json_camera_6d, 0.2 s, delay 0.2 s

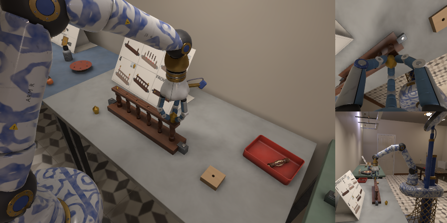R 19 14 724, -3 77 64, -29 60 -74, 21, tips 0 -19 146, 16 9 146, -15 9 146. Base. Camera 616, 3 -77 -64
{"arm": {"position": [0.019, 0.014, 0.724], "rotation": [0.957, 0.207, -0.201, -0.287, 0.604, -0.744], "gripper": 0.021, "thumb": [0.000, -0.019, 0.146], "index": [0.016, 0.009, 0.146], "middle": [-0.015, 0.009, 0.146]}, "base": [0.000, 0.000, 0.000]}

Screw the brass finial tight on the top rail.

{"arm": {"position": [0.017, 0.015, 0.723], "rotation": [0.637, 0.502, -0.585, -0.770, 0.379, -0.513], "gripper": 0.006, "thumb": [0.000, -0.004, 0.140], "index": [-0.004, 0.000, 0.135], "middle": [0.002, -0.003, 0.135]}, "base": [0.000, 0.000, 0.000]}
